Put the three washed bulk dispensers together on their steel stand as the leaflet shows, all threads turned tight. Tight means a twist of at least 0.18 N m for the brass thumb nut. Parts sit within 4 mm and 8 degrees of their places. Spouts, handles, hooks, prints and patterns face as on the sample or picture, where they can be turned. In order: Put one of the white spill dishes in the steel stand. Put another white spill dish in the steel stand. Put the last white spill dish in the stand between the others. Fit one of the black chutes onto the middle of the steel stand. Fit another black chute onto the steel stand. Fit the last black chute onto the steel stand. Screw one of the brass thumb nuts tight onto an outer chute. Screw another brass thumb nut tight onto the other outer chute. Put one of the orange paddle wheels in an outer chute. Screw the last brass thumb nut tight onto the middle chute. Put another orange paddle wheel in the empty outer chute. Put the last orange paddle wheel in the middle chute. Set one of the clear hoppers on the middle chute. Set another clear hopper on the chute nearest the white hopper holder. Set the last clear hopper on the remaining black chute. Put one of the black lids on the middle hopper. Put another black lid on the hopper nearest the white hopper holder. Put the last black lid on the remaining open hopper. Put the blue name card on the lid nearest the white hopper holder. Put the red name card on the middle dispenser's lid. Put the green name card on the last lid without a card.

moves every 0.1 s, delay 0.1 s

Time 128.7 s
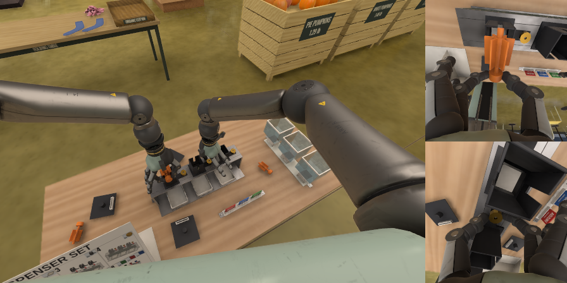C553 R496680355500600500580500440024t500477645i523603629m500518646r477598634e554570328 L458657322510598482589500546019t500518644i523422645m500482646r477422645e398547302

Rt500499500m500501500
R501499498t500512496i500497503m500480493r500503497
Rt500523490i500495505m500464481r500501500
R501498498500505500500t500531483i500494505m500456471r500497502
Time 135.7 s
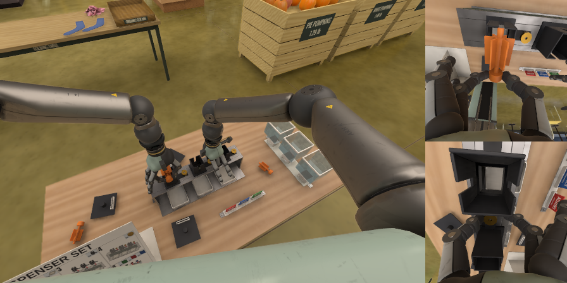C553 R500680355500600500560500420031t500473645i523601630m500521647r477599632e559572327 L459658322510598482589500545019t500518645i523422645m500482646r477422645e399547302

R491499498500481500500t500512497
R491499494500482500500
R493498493500488500500t500507498
Rt500505498r500502498
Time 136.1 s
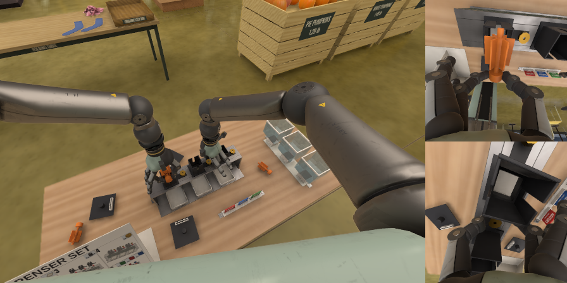C553 R497680356501600500578499438022t500482644i523601630m500521647r477599633e554570326 L458658322510598481589500546019t500518645i523422645m500482646r477422645e398547301

Rt500503499
Rt500501499
Rt500501500i500501499m500498500r500505496
R494499492t500499501m500495500
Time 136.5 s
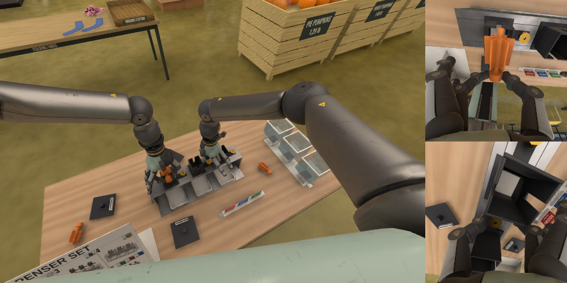C553 R497680356501600500579499439022t500482644i523601630m500521647r477597634e554570326 L458658322510598481589500546019t500518645i523422645m500482646r477422645e397547301

R494500493t500498501
R495500493m500495500
Rm500495500
R497499494m500495500
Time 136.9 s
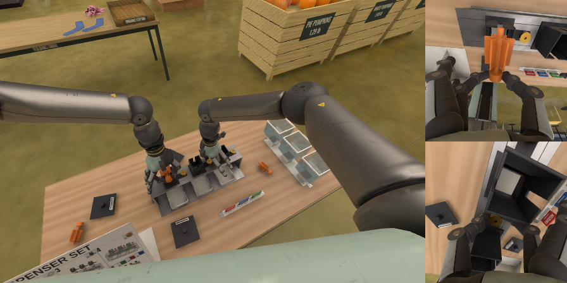C553 R497680356501600500579499439020t500480645i523602629m500517647r477601631e554570327 L458658322510598482589500546019t500518645i523422645m500482646r477422645e398547302

R496498494499500501500t500506498i500500501m500491497
R496499495499507501500t500519492i500498502m500474486r500498501
R496500495500514500500t500530484i500494505m500460473r500495504
R496499495500518500500t500532483i500494505m500458470r500493506
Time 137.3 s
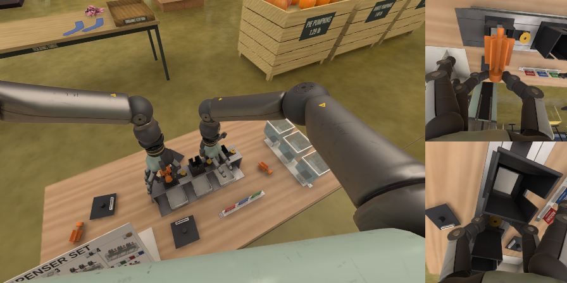C553 R497680355500600500574499433015t500481644i523602630m500514646r477599632e554571327 L458658322510598481589500546019t500518645i523422645m500482646r477422645e397547301

R495499495500519500500i500494505r500494505
R495498495499519501500i500494505r500496503
R495498495499518501500i500493505m500458471r500496502
R495498495500512501500i500493505r500497502
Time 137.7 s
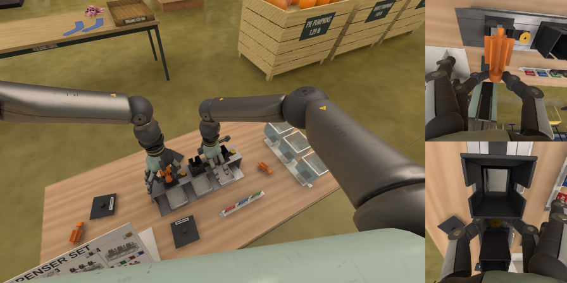C553 R497681355501600499552499415013t500483644i523594636m500513645r477592638e555573326 L458658322510598481589500546019t500518645i523422645m500482646r477422645e397547302

Ri500493504
Ri500493504r500495503
Ri500493504r500496502
Rt500523489m500467480r500498501
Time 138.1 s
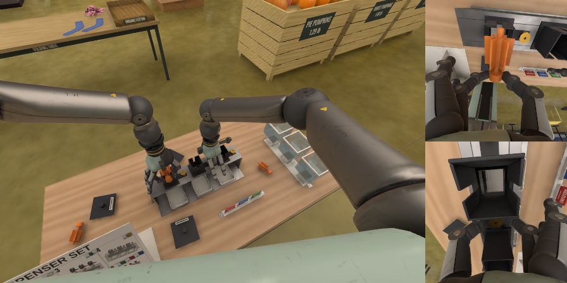C553 R497681355501600500547500412013t500483644i523586641m500513645r477588641e555574326 L458658322510598481589500546019t500518645i523422645m500482646r477422645e397547302

R494499496t500508497i500501500m500487495r500502499
Rt500499500i500504498m500500501r500504498
Rm500501500
hold
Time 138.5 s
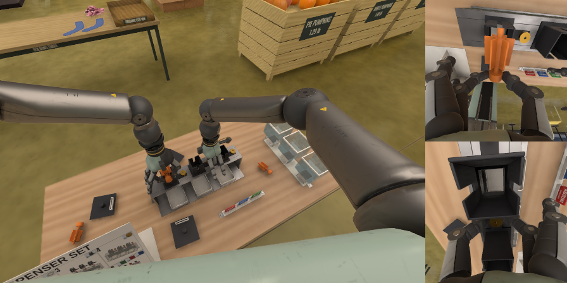C553 R497681355501600500547500412017t500481644i523586641m500515646r477589640e555574326 L458658322510598482589500546019t500518645i523422645m500482646r477422645e397547302

Rt500500499m500500499
Rt500498500i500501499m500502500
Rt500493500i500505496m500508500r500504497
R496498497t500487501i500510493m500514500r500505496
Rt500483500i500512491m500518499r500506496
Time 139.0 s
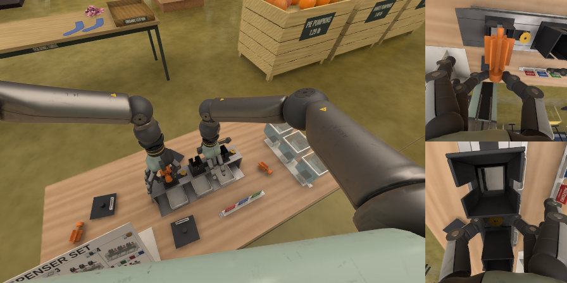C553 R497681355500600500546500411023t500478644i523588640m500518646r477590639e555574326 L458658322510598481589500546019t500518645i523422645m500482646r477422645e398547302

R500496499t500485500i500510493m500515500r500507494
R501486499t500487500i500507495m500512500r500508493
R503473500500500499500t500488501m500510501r500507494
R511463499501499498500t500488501m500510501
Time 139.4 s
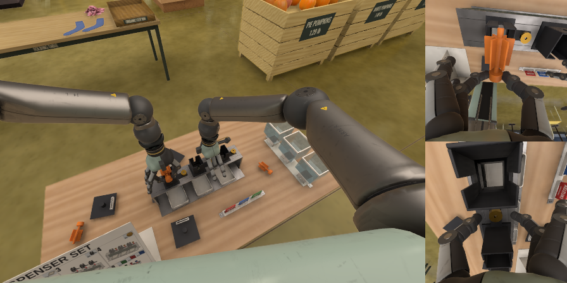C553 R496678355500600500546500411056t500463644i523601631m500536646r477597634e556573327 L458658322510598481589500546019t500518645i523422645m500482646r477422645e398547302

R520459499502497497500t500487500i500502498m500511500e517472505
R534466501502496496500t500487500m500512500e524465503
R547477502502496496500t500487500m500512500e530470501
R556493505502496495500t500487500m500512500
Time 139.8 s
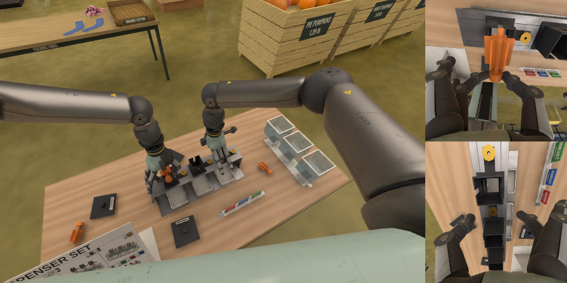C553 R505662355504600503550500413081t500449645i523601631m500548647r477602630e564560329 L458658322510598481589500546019t500518645i523422645m500482646r477422645e398547302

R560505507503495494500t500491500m500509500
R559516508505493493500t500495500
R558523508506493492500t500499500
R555529507505493492500
